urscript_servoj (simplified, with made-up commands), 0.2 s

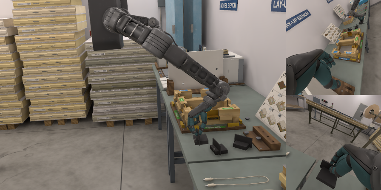R joints 58 65 -97 73 89 -90 -158, 342 -553 103, -3 -21 -98, -99 16 0, 0, tips 16 40 123, 23 56 125, 5 55 125, -10 42 56. L joints 66 95 -77 125 102 -45 -28, 412 334 345, 0 0 -100, -64 77 0, 53, tips 15 -13 124, 23 -80 125, 6 -81 126, -10 -40 66. Torso joints 547. Base. Camera -64 -1671 657, 14 94 -30, 98 -16 -6
right: servoj([1.0143, 1.1352, -1.6976, 1.2680, 1.5534, -1.5714, -2.7582])
right: rq_move(255)
right: set_thumb([0.016, 0.040, 0.123])
right: set_index([0.023, 0.056, 0.125])
right: set_middle([0.005, 0.055, 0.125])
right: set_ring([-0.010, 0.042, 0.056])
left: servoj([1.1437, 1.6579, -1.3433, 2.1815, 1.7744, -0.7926, -0.4801])
left: rq_move(115)
left: set_thumb([0.015, -0.013, 0.124])
left: set_index([0.023, -0.080, 0.125])
left: set_middle([0.006, -0.081, 0.126])
left: set_ring([-0.010, -0.040, 0.066])
set_torso([0.547])
set_base([0.000, 0.000, 0.0000])

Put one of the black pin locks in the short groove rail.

right: servoj([1.0832, 1.1854, -1.6978, 1.3658, 1.5812, -1.6360, -2.6861])
right: set_thumb([0.017, 0.054, 0.117])
right: set_index([0.021, 0.048, 0.122])
right: set_middle([0.005, 0.047, 0.121])
left: servoj([1.1441, 1.6577, -1.3427, 2.1812, 1.7738, -0.7939, -0.4796])
left: rq_move(116)
left: set_thumb([0.015, -0.012, 0.124])
left: set_middle([0.006, -0.080, 0.126])
